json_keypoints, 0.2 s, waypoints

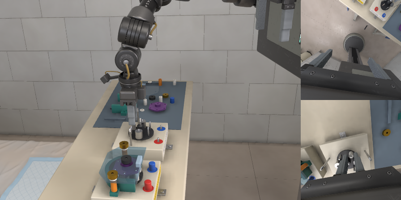R 584 -83 89, 0 0 -100, -31 -95 0, 20. L 256 142 403, 0 0 -100, 0 -100 0, 110. Base. Camera 684 932 623, -14 -90 -42, -98 18 -4
{"right": {"points": [584.1, -82.5, 208.6, 590.4, -64.0, 88.6, 578.2, -101.8, 88.7]}, "left": {"points": [256.4, 142.1, 522.8, 256.2, 77.1, 402.8, 256.3, 207.1, 402.8]}, "base": [0.0, 0.0, 0.000]}

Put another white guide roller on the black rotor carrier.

{"right": {"points": [581.1, -90.6, 240.5, 587.8, -70.7, 120.4, 574.6, -111.4, 120.6]}, "left": {"points": [255.6, 142.1, 523.0, 255.6, 77.1, 403.0, 255.6, 207.1, 402.9]}}
